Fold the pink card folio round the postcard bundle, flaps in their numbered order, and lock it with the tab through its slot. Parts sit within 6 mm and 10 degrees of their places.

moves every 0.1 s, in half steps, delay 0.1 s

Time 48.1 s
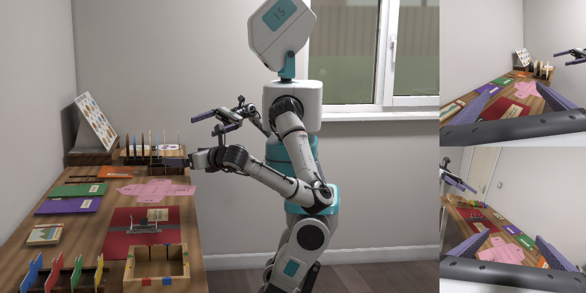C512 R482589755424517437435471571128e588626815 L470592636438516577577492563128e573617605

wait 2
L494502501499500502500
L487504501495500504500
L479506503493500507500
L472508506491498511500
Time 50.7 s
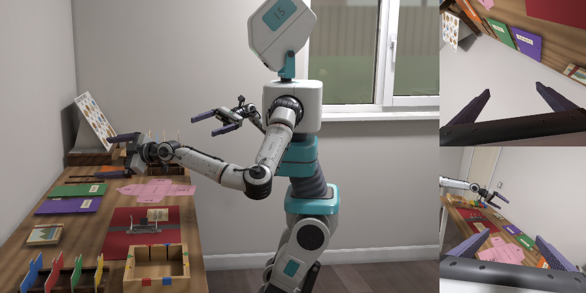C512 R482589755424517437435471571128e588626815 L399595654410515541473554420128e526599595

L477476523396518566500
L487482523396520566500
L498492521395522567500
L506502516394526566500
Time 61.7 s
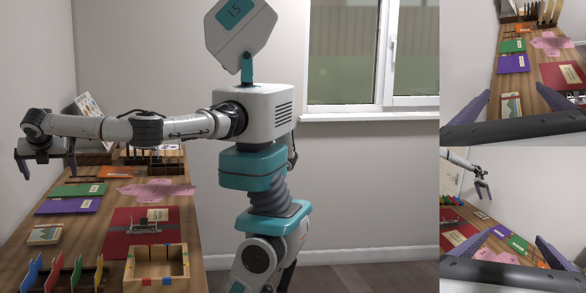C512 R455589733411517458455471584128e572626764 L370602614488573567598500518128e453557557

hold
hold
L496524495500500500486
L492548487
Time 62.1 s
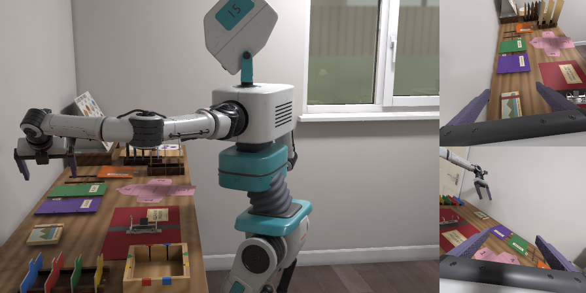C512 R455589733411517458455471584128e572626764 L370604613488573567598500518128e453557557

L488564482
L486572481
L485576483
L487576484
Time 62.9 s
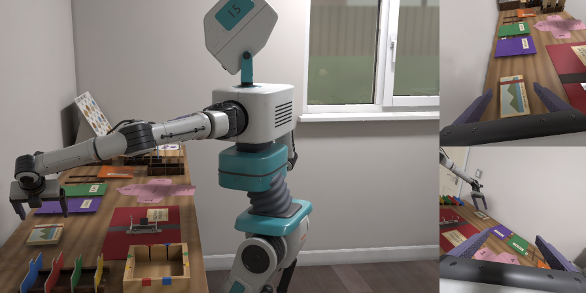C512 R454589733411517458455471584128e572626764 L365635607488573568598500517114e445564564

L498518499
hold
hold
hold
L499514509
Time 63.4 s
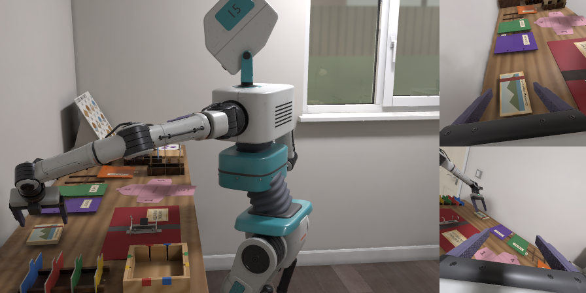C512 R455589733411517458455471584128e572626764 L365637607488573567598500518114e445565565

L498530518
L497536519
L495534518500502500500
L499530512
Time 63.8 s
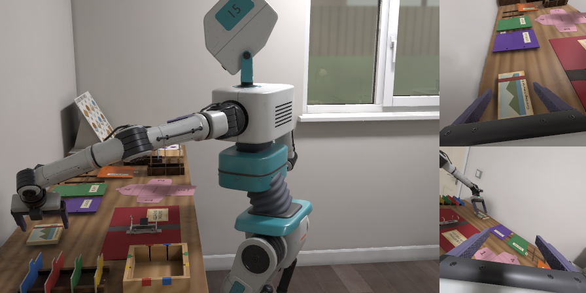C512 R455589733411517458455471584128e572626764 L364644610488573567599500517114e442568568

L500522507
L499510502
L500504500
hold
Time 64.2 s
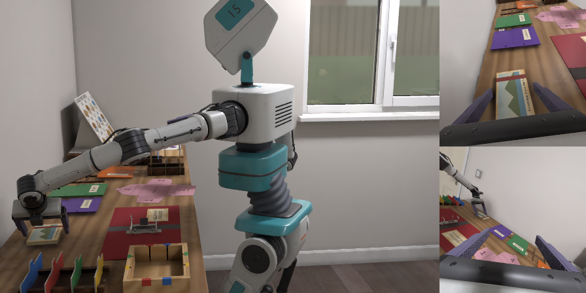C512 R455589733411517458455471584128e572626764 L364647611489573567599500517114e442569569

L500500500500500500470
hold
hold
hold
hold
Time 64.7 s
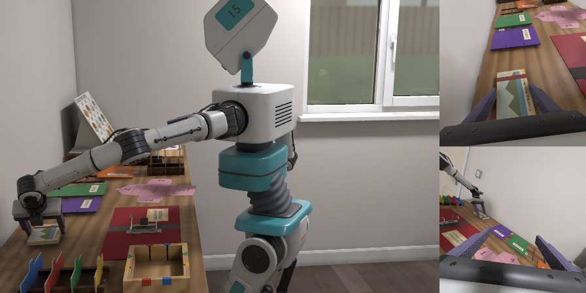C512 R455589733411517458455471584128e572626764 L364647611489573567599500517089e442569569

hold
L500494500500500500492
L500482500e503486495
L502466504e508476488
L505452511
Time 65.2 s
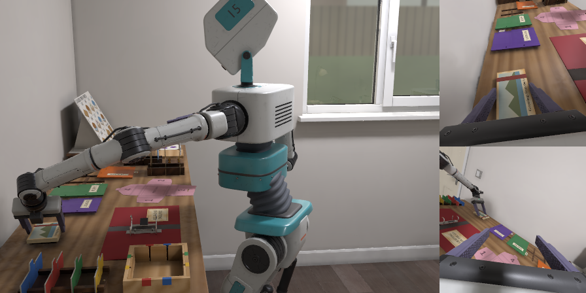C512 R454589733411517458455471584128e572626764 L365643612489573567599500517089e442566568

L511446517
L516444527
L520452535
L519466539
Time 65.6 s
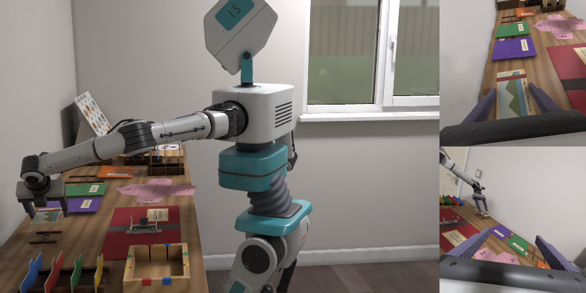C512 R455589733411517458455471584128e572626764 L368632617488573567599500517089e447562562

L516480530
L507492514
hold
hold
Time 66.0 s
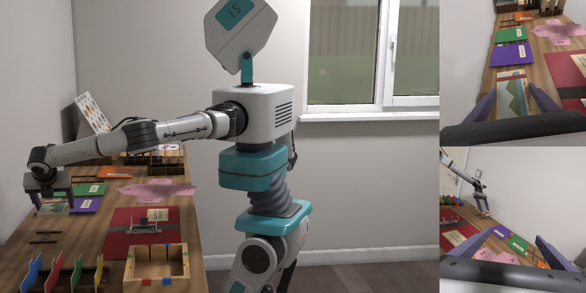C512 R454589733411517458455471584128e572626764 L370629621489573567599500517089e449561561

R491512511499504494460 L513498521
R478526522498508492460 L525494545500502500500
R473534526498510489460 L537496568500504500500
R475536527497512486500 L547498584500506500500
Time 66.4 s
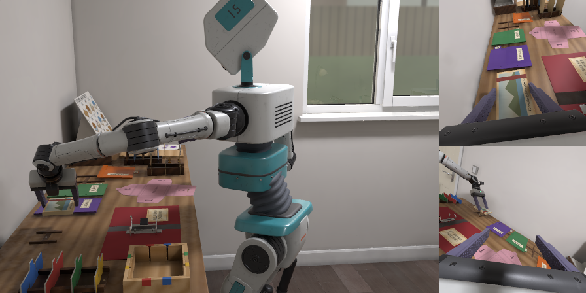C512 R451593736410521462457474587112e570626764 L374629630490573567599500515089e450561560

R477536523497514483460 L552500592500506500500
R481536521497514483460e486504500 L552500592e493490507
R481538521498514484460e479506496 L552502592501504498500
R480538523498514484460e476508493 L552502592501506498500
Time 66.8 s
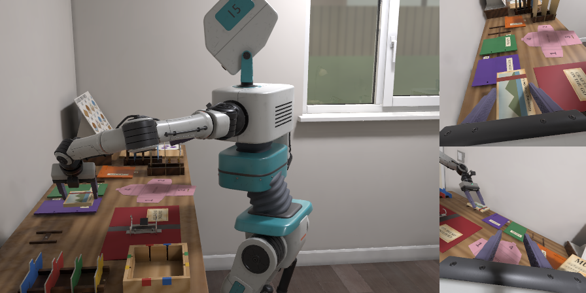C512 R446602741410531471464481591042e566627764 L386629651492573567599500512089e448559561

R480536523497514483460e474506495 L550504591500506500500
R480538523497514483478 L550504591502506501500
R481538521498512484500 L552504592
R481538521498512484500 L553506590501504498500
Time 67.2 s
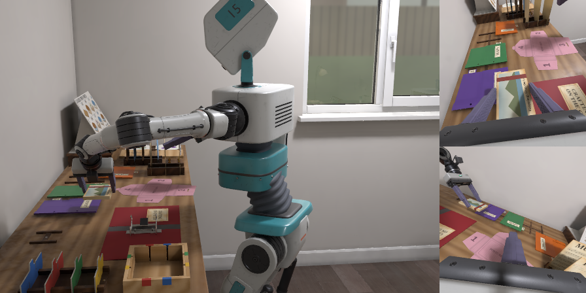C512 R441610746412542479471487595000e560628763 L397630671494573568600500508089e442558567

R480538523498514484500 L550506591500506500500
R481538521496514485500 L550506591500506500500e461482558
R484538521496514485500 L552506592500504500500e461476566
R484540521498512484500 L550506591500504500500e463476574
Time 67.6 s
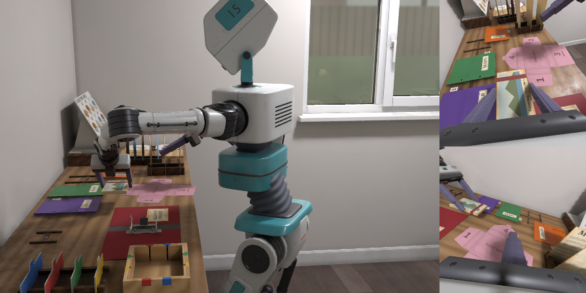C512 R437618751415552487480492598000e555629762 L408632692497573568600500504089e434554580

R482538519498512484500 L551508589501506498500e465476585
R482540519497514483500 L550508591501506498500e470478593
R484538521498514484500 L550510591500504500500e475492589
R485540519498512484500 L550512591502504501500e481498590
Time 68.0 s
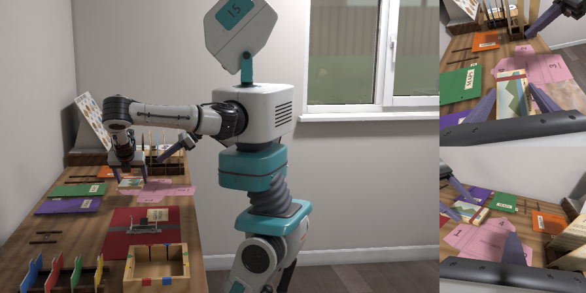C512 R433627755421561494489496599000e548629760 L419634712500574568600500500089e427550600

R485540519497514486500 L551514589502504501500e486500597
R486540517497514486500 L548514587500504500500e492506588
R489540517498512484500 L542516578501504498500e496516582
R490542515497512483500 L536520562501504498500
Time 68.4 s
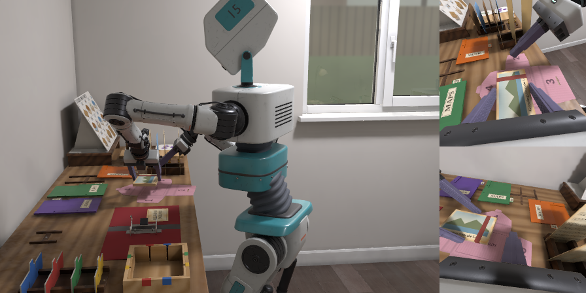C512 R430636759429570500498499600000e542629759 L429638731503573568600500497089e425551620

R492538512497512486500 L523520544502504501500
R496534507498510489500 L514520526
R498518503 L507510512
L501502503
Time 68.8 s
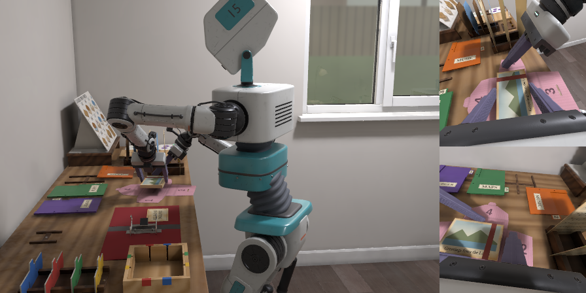C512 R429643761434575503505500600000e539629758 L433642738503573568600500495089e425555627

R502500501
L501500498
hold
hold
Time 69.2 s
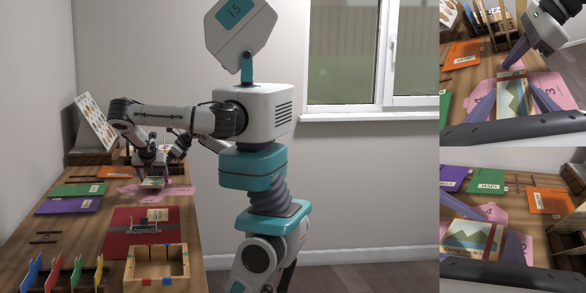C512 R429643761434575503505500600000e539629758 L433642738503573568600500495089e425555627

R500512500 L501510498
R501526498500502500500 L501520496500502500500
R501532498 L501524496
R500528500 L501522498
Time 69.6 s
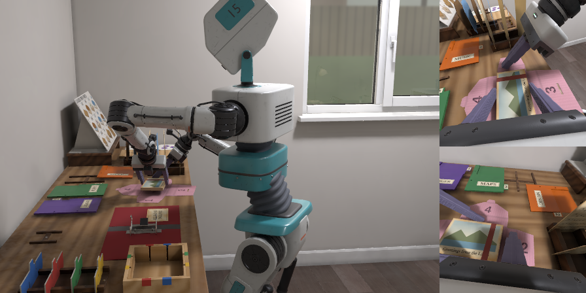C512 R429648761434575504506500600000e541630757 L433645737504573568600500494089e425558627

R502522501 L501520498498500499500
R502518501 L500516500
hold
R502520501
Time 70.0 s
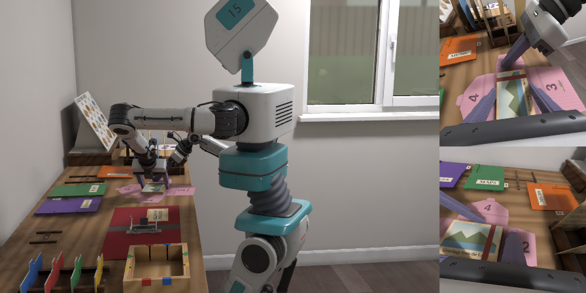C512 R429649761433574504506500600000e543630756 L434648737504573568600500494089e425560628

L500502500
hold
L500502500500500500515
hold
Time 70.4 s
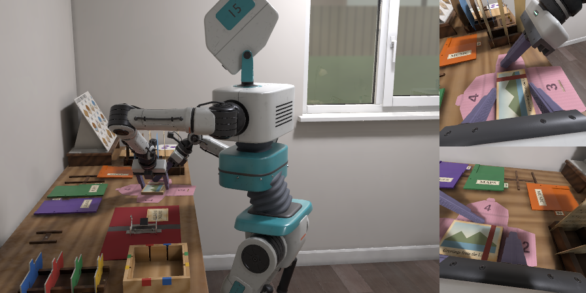C512 R429649761433574504506500600000e543630756 L434649737504573568600500494089e425560627

hold
L499502502
L498498499
L498480489e499472490
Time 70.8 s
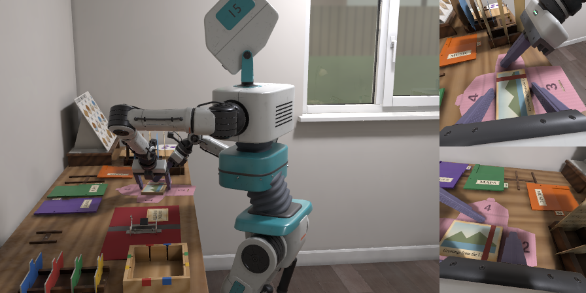C512 R429649761433574504506500600000e543630756 L434648737504573568600500494104e425560627

L497462476498498499460e499460473
R502518501e496504492 L494462472498490499460e498478463
L492470476498480499460e497504455
L489476476498472499500e497522455
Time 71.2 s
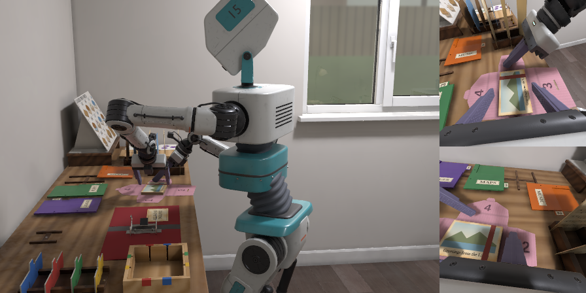C512 R429649761433574504506500600000e542631756 L433640731499574568600500502096e424556620

L488482471498466499460e498532460
L485484468500464500460e499526466
L484490466500464500460
L484492466500464500460
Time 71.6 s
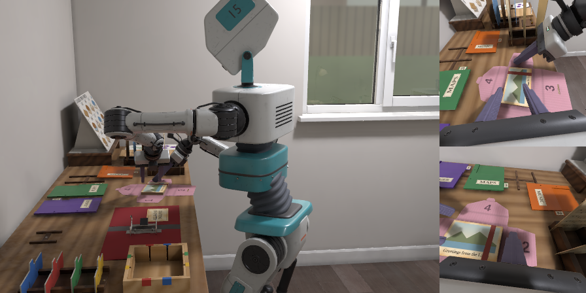C512 R429649761433574504506500600000e542631756 L430637724481574565596500528035e424562612

L486494464498464499466
L487500462498464499500
L485502461498464499500
L485504461500464500500e502514501
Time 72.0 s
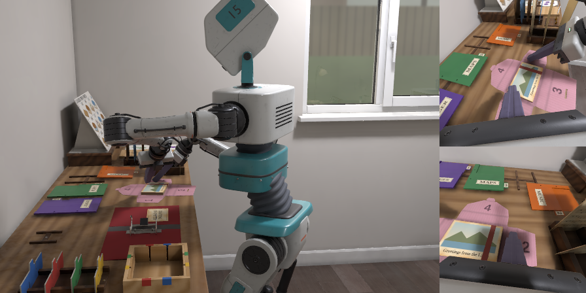C512 R429649761433574504506500600000e542631756 L427636715465574557585499553000e425567609

L487506462500464500500e499508504
L487508462498464499500
L488512461498464499500
L488512461498464499500
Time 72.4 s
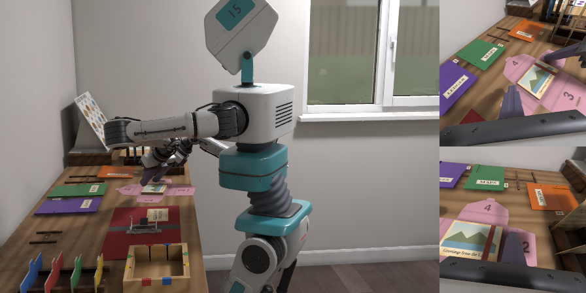C512 R429649761433574504506500600000e542631756 L425637707451575545567499574000e425570611

L488514461498464499500
L488518463497464501500
L490522465497464501500
L491524467498464499500
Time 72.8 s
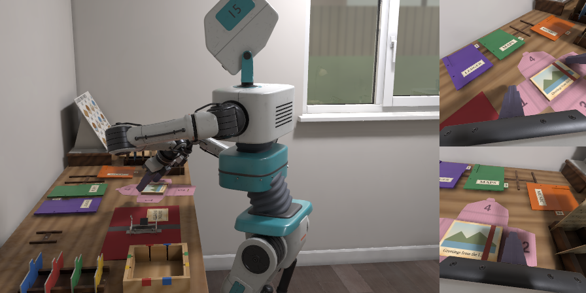C512 R429649761433574504506500600000e542631756 L422641698441575529544500590000e425575615

L491528470498466499500e505522525
L492532476498470499500e505520525
L494532479500474500500
L496530488500484500500
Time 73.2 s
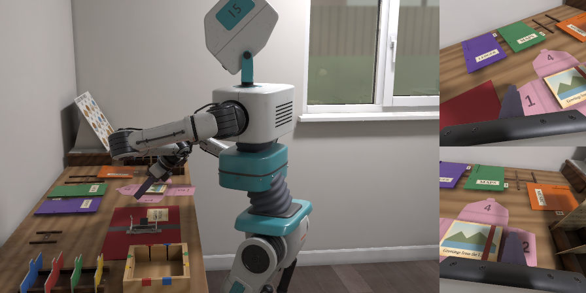C512 R429649761433574504506500600000e542631755 L421647692436576515522500598000e427580619

L496522495
L498514499498500499500
hold
hold
L498504506
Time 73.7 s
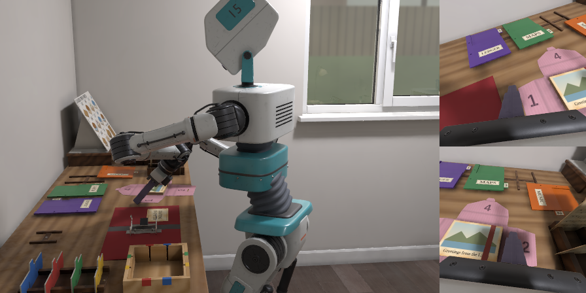C512 R429649761433574504506500600000e542631755 L421649692436575513520500598000e427582620

L499502512
L500502514
L498502511
L498500506
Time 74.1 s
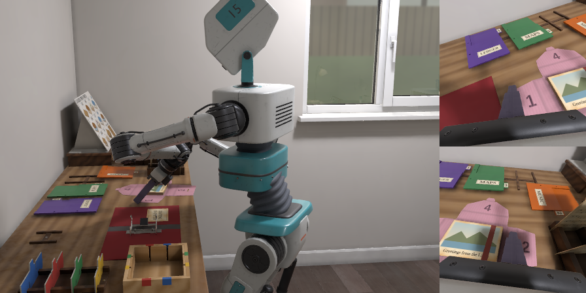C512 R429649761433574504506500600000e542631755 L421649693436576512519501598000e427582622

L498500506
L498496506
L498492506
L498488506
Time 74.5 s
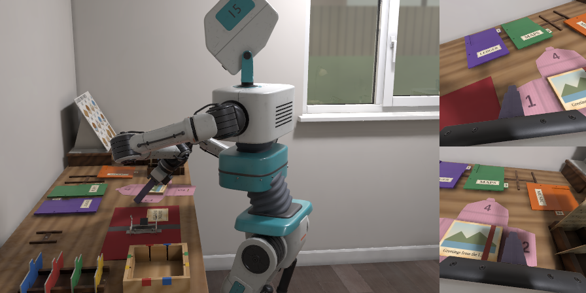C512 R429649761433574504506500600000e542631755 L421649693436576512519501598000e427582622

L498484506
L499482509
L499482509
L499482512e496482509
